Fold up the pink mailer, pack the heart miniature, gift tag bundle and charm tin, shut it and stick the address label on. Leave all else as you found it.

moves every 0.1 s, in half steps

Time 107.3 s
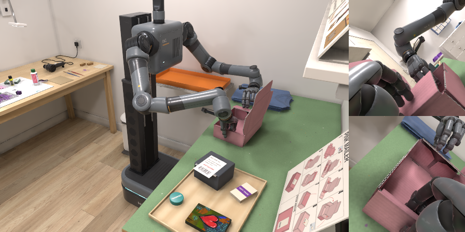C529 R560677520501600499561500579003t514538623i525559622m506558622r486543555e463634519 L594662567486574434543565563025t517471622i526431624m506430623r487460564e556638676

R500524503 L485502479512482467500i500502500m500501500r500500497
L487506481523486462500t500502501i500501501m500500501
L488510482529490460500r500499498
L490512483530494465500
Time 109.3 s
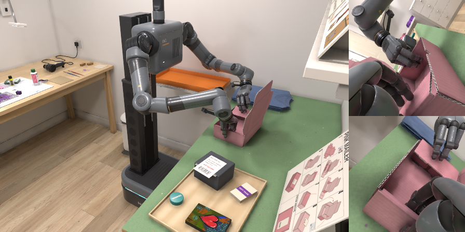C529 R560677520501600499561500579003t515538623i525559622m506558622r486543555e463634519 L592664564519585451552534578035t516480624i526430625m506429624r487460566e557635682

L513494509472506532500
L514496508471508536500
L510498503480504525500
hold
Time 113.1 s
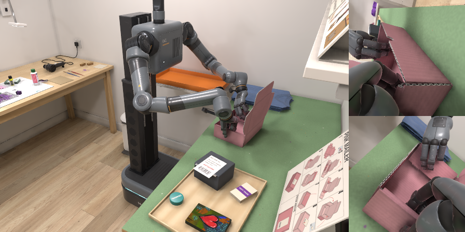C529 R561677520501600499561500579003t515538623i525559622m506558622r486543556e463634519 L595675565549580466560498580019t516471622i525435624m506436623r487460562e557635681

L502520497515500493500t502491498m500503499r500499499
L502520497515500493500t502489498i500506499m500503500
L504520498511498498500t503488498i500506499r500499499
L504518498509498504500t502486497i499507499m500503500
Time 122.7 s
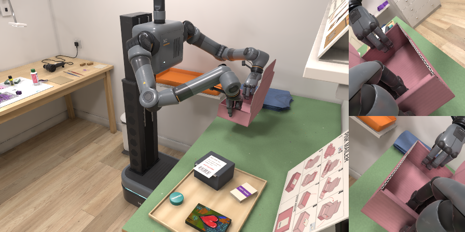C529 R565652527498600500557501582003t514539623i525559622m506559622r486543556e471628515 L596651576499600500551500586004t516464622i524444622m506443621r486456557e574618674

R500498503
B500500499
R503498507 B500500495
B500500488
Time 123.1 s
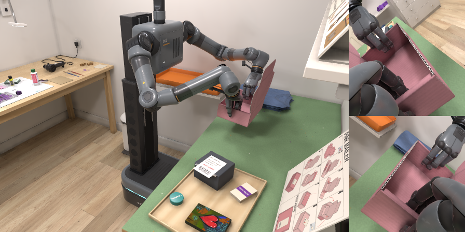C529 R564651527498600500557501582003t514539623i525559622m506559622r486543556e471628515 L596651575499600500552500586004t516464622i524444622m506443621r486456557e575618674

B500500479
R500498503 B500500471
R499498502 L495498494 B500500464
Lt505474488m500509495 B500500457
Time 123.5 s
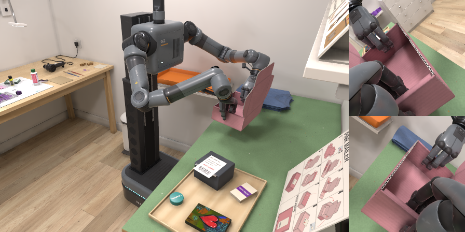C529 R555652518498600501564501576003t514539623i525559622m506559622r486543556e462628515 L590651563499600500559500581004t516464622i524444622m506443621r486456557e578618665

B500500451
B500500444
B500500438
B500500433
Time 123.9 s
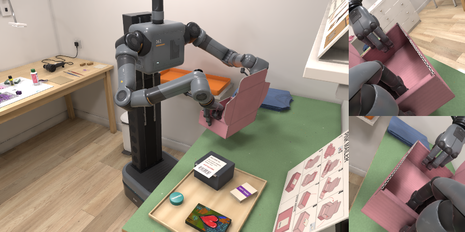C529 R535652504499600501577501564003t514539623i525559622m506559622r486543556e444628518 L578651543499600501572500569004t517464622i524444622m506443621r486456557e583618646

R500496503 L494498495 B500500428
B500500424
B500500421
B500500419
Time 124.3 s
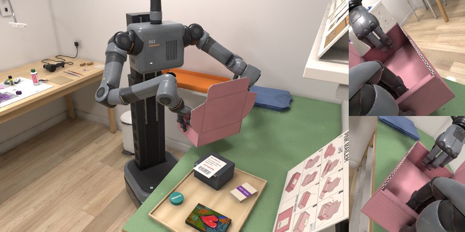C529 R505651492499600501589501545003t514539623i525559622m506559622r486543556e420628525 L556652519499600501586500551004t517464622i524444622m506443621r486456557e585618620

R503498502 B500500416
B500500415
B500500415
B500500416
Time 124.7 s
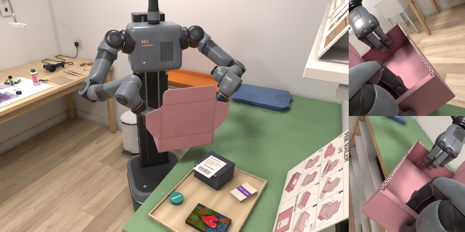C529 R470652486499600501598501521003t514539623i525559622m506559622r486543556e397628540 L526652500500600501596500528004t517464622i524444622m506443621r486456557e579618590

B500500418
B500500421
B500500423
B500500427
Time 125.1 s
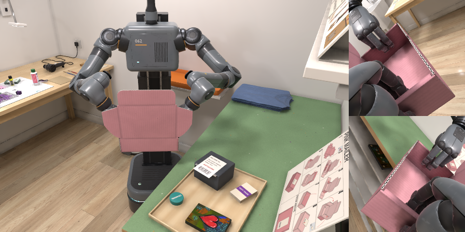C529 R437652489500600502600501498003t514539623i525559622m506559622r486543556e378628559 L495651490500600501600500504004t517464622i524444622m506443621r486456557e568618564

B500500432
R506496502 B500500437
B500500443
B500500450
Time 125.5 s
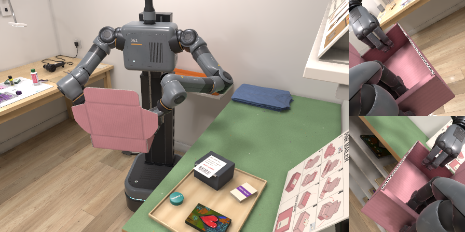C529 R413652497500600502598500479003t514539623i525559622m506559622r486543556e367628577 L469651487500600501599500486004t517464622i524444622m506443621r486456557e554618546

Ri500494498m500488494 L499498502 B500500457
B500500464
R508498499 B500500471
Lt505475489i499510496m500510494 B500500479
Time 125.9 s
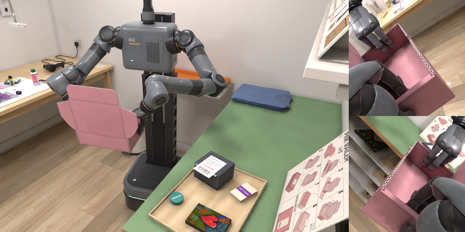C529 R400652503500600502595501469003t514539623i525559622m506559622r486543556e362628589 L455651487500600501597500476004t517464622i524444622m506443621r486456557e544618536

L499498502 B500500487
R507496497
L499498502 B506500499
B515500501
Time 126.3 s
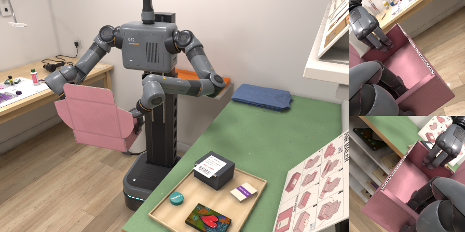C529 R398651503500600501595501468003t514539623i525559622m506559622r486543556e361628590 L453651486500600501597500474004t517465622i524445622m506444621r486456557e542618534

B526500501
B536500501
B546500500
B553500500
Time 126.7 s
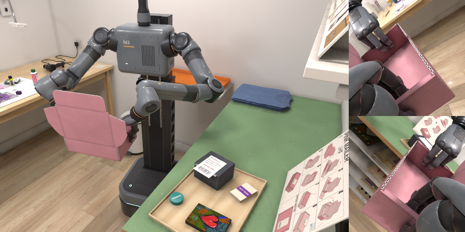C529 R393652486500600501595501468003t514539623i525559622m506559622r486543556e357628576 L448651470500600501597500474004t517464622i524445622m506444621r486456557e538618520

R505498496 B559500500
B562500500
B564500500
B564500500
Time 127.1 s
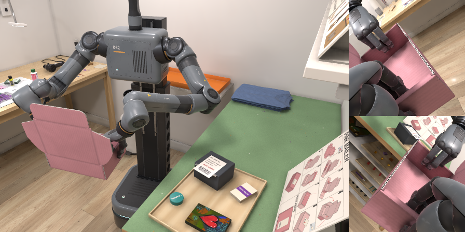C529 R385652460500600502595501468003t514539623i525559622m506559622r486543556e349628550 L441652444500600501597500474004t517465622i524445622m506444621r486456557e530618494

B563500500
B559500500
B552500500
B544500500
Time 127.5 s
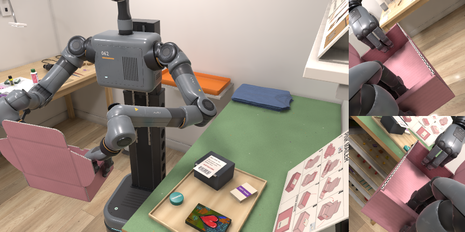C529 R378652436500600502595501468003t514539623i525559622m506559622r486543556e342628526 L433652420500600501597500474004t517465622i524445622m506444621r486456557e523618470

B535500500
B526500500
B515500500
B505500501
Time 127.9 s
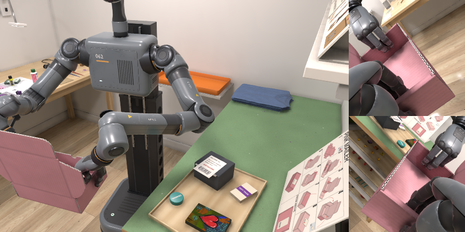C529 R376652427500600502595501468003t514539623i525559622m506559622r486543556e339628515 L431652410500600501597500474004t517465622i524445622m506444621r486456557e520618458

B500500505
B499500511
B500500519
B500500526
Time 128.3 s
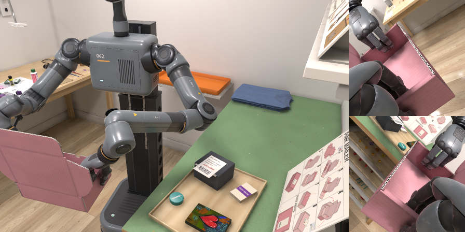C529 R380651425500600501596500472003t514539623i525559622m506559622r486543556e340628512 L436651411500600501597500478004t517465622i524445622m506444621r486456557e522618461

L498500499 B500500532
R508496499 L499498502499498502500 B500500538
L499496504 B500500544
B500500549
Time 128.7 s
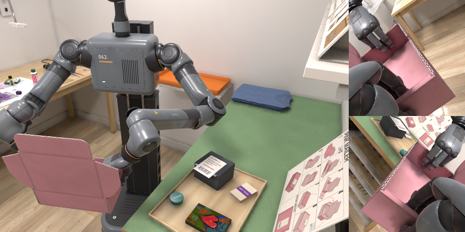C529 R396651418500600501599501483003t514539623i525559622m506559622r486543556e345628500 L453651411500600501600500490004t517465622i524445622m506444621r486456557e532618470

Rt508531485m500487493 B500500554
B500500559
R507498500 L497498500 B500500564
B500500568
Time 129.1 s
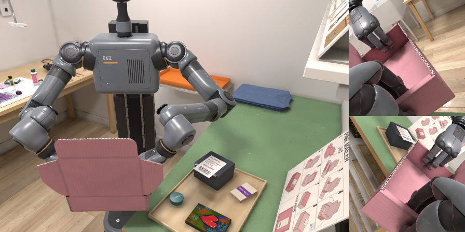C529 R421652412499600501600501501003t515539623i525559622m506559622r486543556e355628484 L478651415500600501600500509004t517465622i524445622m506444621r486456557e544618487

B500500572
B500500576
L497498500 B500500579
B500500581
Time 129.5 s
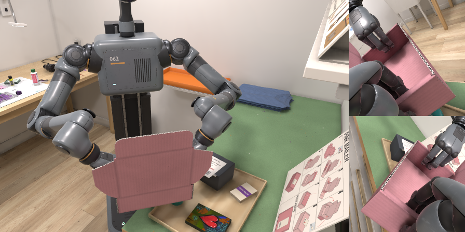C529 R453652410499600501597501524003t515539623i525559622m506559622r486543556e372628466 L508651426499600501595500531004t517465622i524445622m506444621r486456557e556618511

B500500583
L496498502t504475490m500510494 B500500585
R505496504 B500500587
B500500586
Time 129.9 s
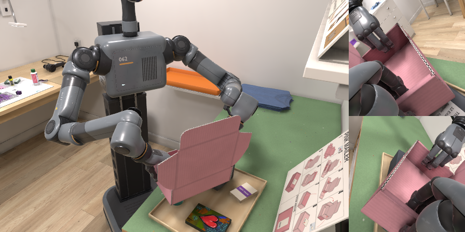C529 R488652417499600501588501548003t515539623i525559622m506559622r486543556e395628450 L537651447499600500584500554004t517465622i524445622m506444621r486456557e562618541

B500500586
B500500585
B500500584
B500500582
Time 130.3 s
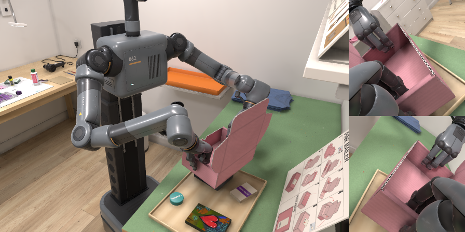C529 R520652433498600501573501569003t515539623i525559622m506559622r486543556e422628441 L560651474499600500568500573004t517465622i524445622m506444621r486456557e560618571

B500500580
B500500578
B500500574
B500500571
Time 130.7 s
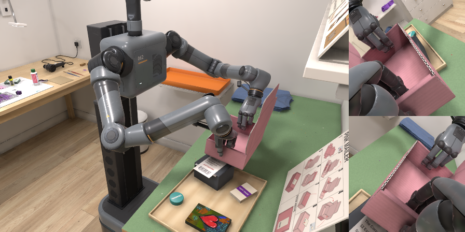C529 R544652453498600500555501583003t515539623i525559622m506559622r486543556e448628439 L574651502499600500549500587004t517465622i524445622m506444621r486456557e552618598

B500500566
B500500562
B500500556
R500498503 L496498495 B500500551
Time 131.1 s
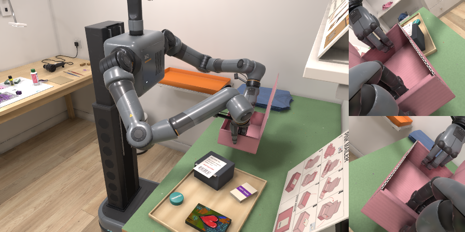C529 R560652473498600500539501592003t515539623i525559622m506559622r486543556e468628442 L580651527499600500533500595004t517465622i524445622m506444621r486456557e541618617

B500500545
B500500540
B500500534
B500500528
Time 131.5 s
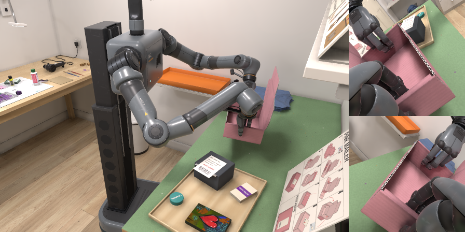C529 R568652487498600500528501596003t515539623i525559622m506559622r486543556e481628446 L582651543499600500521500598004t517465622i524445622m506444621r486456557e532618629

B500500521
R499498502 L497498493 B500500514
B500500508
hold
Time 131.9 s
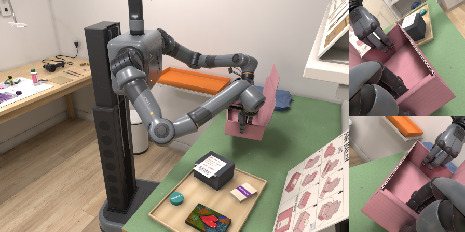C529 R570652492498600500525501597003t515539623i525559622m506559622r486543556e486628448 L582651548499600500518500598004t517465622i524445622m506444621r486456557e528618633

hold
R499496504
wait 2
R501534506 L498536496
R501572508501500498500 L496574495501500498500
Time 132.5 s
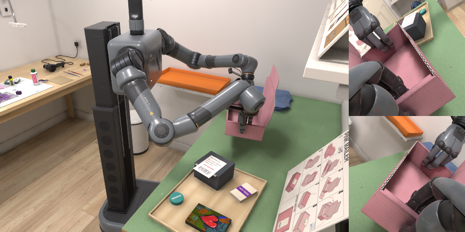C529 R570654492499600500525501597003t515539623i525559622m506559622r486543556e485629448 L582654548499600500518500598004t517465622i524445622m506444621r486456557e527619633

R500594510 L495598496
R500596510502500497500 L495598496
R499578512 L494582495
R500552510 L495554494
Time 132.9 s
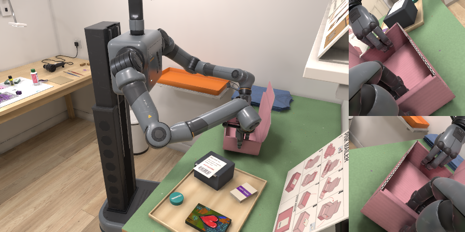C529 R570674492499600500525500597004t515538623i525559622m506559622r486543556e482633451 L582674548499600501518500598004t516465623i524445622m506444621r486456557e524625631

R500524510 L496528495
hold
R500506507t508532484i500496498 Lt504474488i499508496r500501500
R501506508
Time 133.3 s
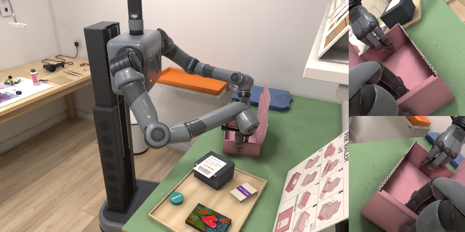C529 R570676492501600500524500597004t515538623i525558622m506558622r486543555e481634451 L582676548501600500518500598004t516466622i524446622m506445620r486456556e523625630

Rt506525489i500497499m500491495 Lt503480492i499506497m500507495
Rt502509498i500499500m500497499 L498512496t501493498i500502499m500502499r500500501
R501508508t500499500i500501500m500501500 Lt500500501i500499500m500499500r500499500
Rt500499500i500501500 Lt500501500i500498500m500498500
Rt500499499i500502500m500503500 Lt500501500i500497501m500497501
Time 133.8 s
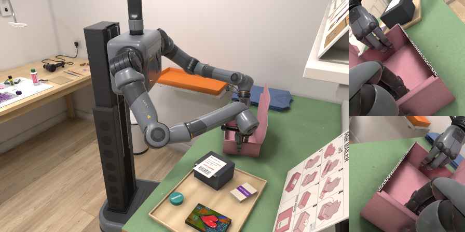C529 R570677493501600500525500597008t514534624i525559622m506559622r486543555e481634452 L581677547501600500518500598008t516469623i524445622m506444620r486456556e523626630

Rt501500499i500503500m500503500 Lt501500499i500497501m500497501r500500501
Rt501496499i501507501m500507501r500500502 Lt501504499i501493501m500493501r500501502
Rt502487499i501515502m500513501r500499504 Lt501505500i501492501m500493502r500502507
R502500501t503479499i502520502m500518502r500498509 L499504502t501505501i501492502m500493503r500502506
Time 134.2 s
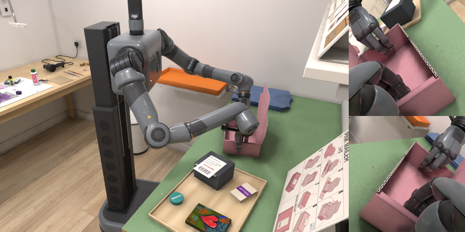C529 R570677493501600500525499597021t515528623i525567623m506566623r486543556e481634452 L581677547501600500518500598019t517473623i525438623m506437621r486457556e523626630

R500470500t503478500i502522502m500520502 L499476502502500501500t500503501i500495502m500495503r500502511
R498436496t501482500i502520501m500520501r500497509 L499444502t500500501i500497501r500501507
R493412485500502500500t500484500i502519500m500519500r500499505 L502416501499496502500t500499500i500498500m500498501r500501507
R482410467498504499500t500485501i502517499m500518500r500500502 L496410505498488503500r500501502
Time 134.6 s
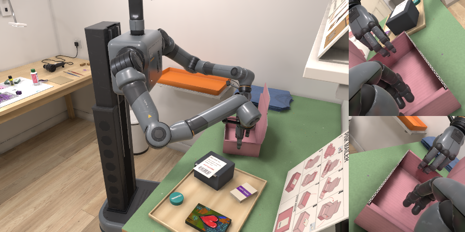C529 R570665492500600500525499597071t517504623i528593625m506591625r487539567e482632449 L581666547500600500517500599026t517475624i525433625m506433624r487459567e524623632

R466440431500508497500t500484499i501512499m500516500 L490426520491462509500
R451478400500510497500t500488499i501506499 L484450535484436515500r500500499
R444498386498510496500i500502499 L479466542482424519500
R444500383496512495500e420496467 L478472544482420519500
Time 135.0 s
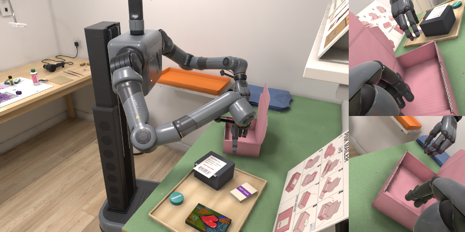C529 R560657473504600499532500595096t517488622i529605624m506607625r487540567e469630440 L578654553493599489476509597026t517475624i525432625m506432625r487460567e515623643

R444502383498512496500 L479478542480420518500
R444504383498512496500 L479480542480420518500
R445504381498512496500 L478478541480420518500
R446502384498512496500 L478478541482422519500e410536504
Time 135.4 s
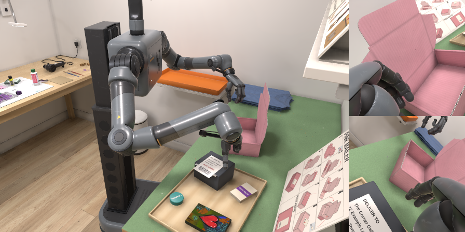C529 R548658447508600497540500592096t517487622i529606623m506607625r487540567e452628435 L574648562492595470424514564026t517475624i525432625m506432625r487460567e496627652

R446502384496512495500 L480480538483426517500
R446502384496512495500 L483482534485434514500
R445502381498512496500 L489490522491460509500
R444502383497512498500 L495498506498486503500
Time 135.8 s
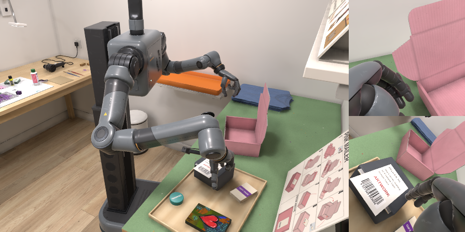C529 R535657422511599495548499588096t517487622i529606623m506607625r487540567e441624433 L571644569499590457403510523026t517475624i525432625m506432625r487460567e482634650

R446502384495512496500
R449502386496512495500 L501502498500500500500
R454500403498510496500
R462500423498508499500
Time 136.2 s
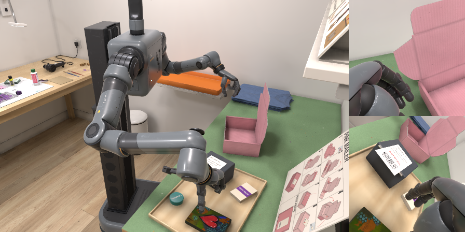C529 R524658398514599492555499583096t517487622i529606623m506607625r487540567e437621431 L571644568499590457403509522026t517475624i525432625m506432625r487460567e482634649

R480500456497506500500
hold
L500502503
L500500503
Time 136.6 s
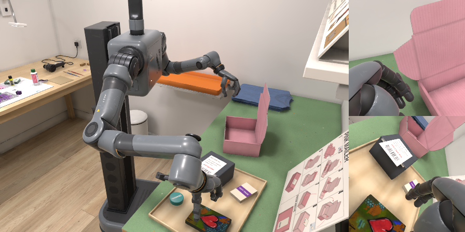C529 R521658393514599491558500582096t517487622i529606623m506607625r487540567e436620431 L571644568499590457403509522026t517475624i525432625m506432625r487460567e482634649

hold
hold
L498500499
R499498502 L496498502
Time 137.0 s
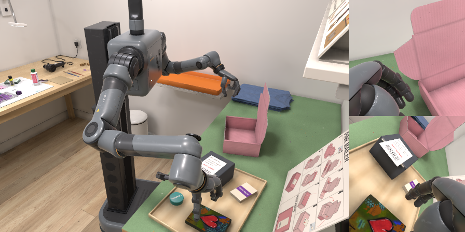C529 R521658393514599490558500582096t517487622i529606623m506607625r487540567e436620431 L571644568499590457403509522026t517475624i525432625m506432625r487460567e482634649

L496496502
hold
hold
R500500500
R500502500
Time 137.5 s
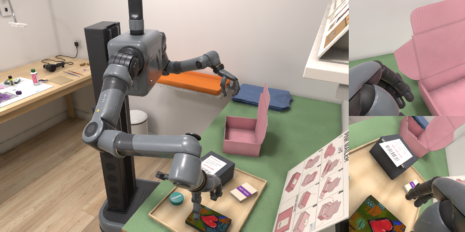C529 R521658393514599490558500582096t517487622i529606623m506607625r487540567e436620431 L570644569499590457403509522026t517475624i525432625m506432625r487460567e482634650

R506524509505500506500
R516554519512498518500
R519576518513498519500
R517588515511500515500 L502502501
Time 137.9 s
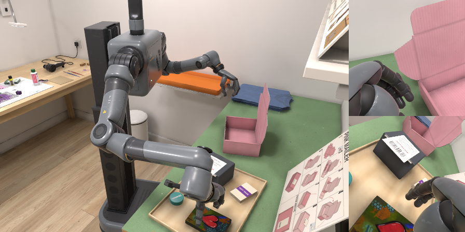C529 R524670396503600499557499582096t517487622i529606623m506607625r487540567e443621430 L570644569499590457403509522026t517475624i525432625m506432625r487460567e482634650

R507584510506500509500 L500502500
R502566504
R499538502
R500514500
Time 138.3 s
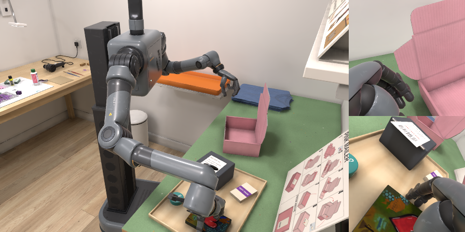C529 R524682397501600500557499582096t517487622i529606623m506608624r487540567e448624432 L570644569499590457403509522026t517475624i525432625m506432625r487460567e481634650

L500500500
L501500498
Rt500502501i500495502m500497501
R500506500t500505502i499490502m500494501
Rm500494500 L500500500
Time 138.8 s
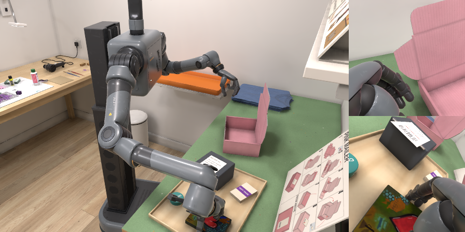C529 R524682397501600501557499582096t517488622i529602625m506607624r487540567e448624432 L570644569499590457403509522026t517475624i525432625m506432625r487460567e481634650

Rt500505501
Rt500499500i500497500m500494501
R497506498i500501500m500493501 L502500497
hold
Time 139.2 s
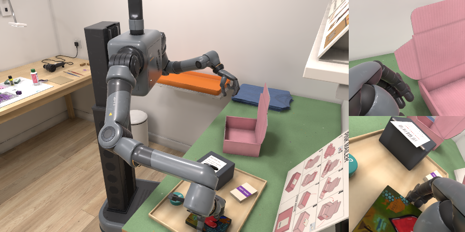C529 R524682398501600500557499582095t517489622i528597625m506605624r487540567e448624432 L570644569499590457403509522026t517475624i525432625m506432625r487460567e481634650

L501500498
Rm500493501
hold
Rm500493501
hold
Rm500493501
hold
Rt500506502m500497501
Rt500514503i500496501m500494501r500500498
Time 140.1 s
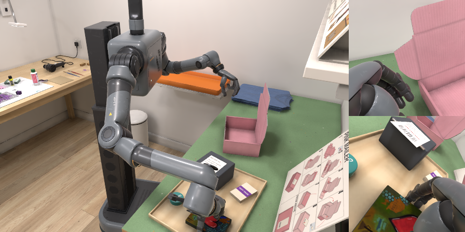C529 R524682398501600500557499582094t517490623i528598625m506603624r487540567e448624432 L570644569499590457403509522026t517475624i525432625m506432625r487460567e481634650

Rt500521504i500493501m500490501r500500497
Rt501522503i499490501m500488501
Ri499489502r500500497
R498500499i499488502m500490501r500500497
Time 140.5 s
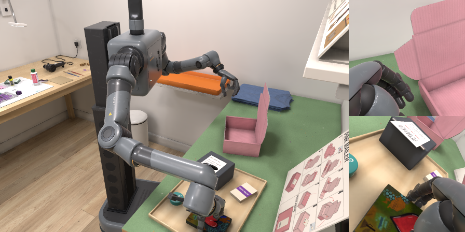C529 R524681397501600500557499582086t516496624i528599625m506599624r487540563e448624432 L570644569499590457403509522026t517475624i525432625m506432625r487460567e482634650

R498490499i499487502r500500497 L500500500
R498462499r500500497
R500430500
R501406508m500492500r500501497
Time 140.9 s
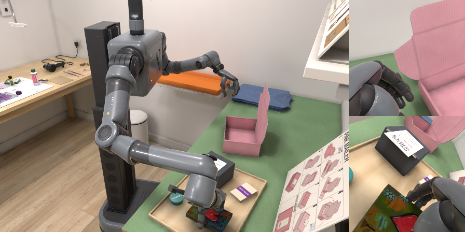C529 R524671397501600500557500582085t516496624i528598625m506598625r487540560e446622431 L570644569499590457403509522026t517475624i525432625m506432625r487460567e481634650

R504396518500498500500
R520424551500496500500
R539464593502492501500r500501498
R549490617502490501500
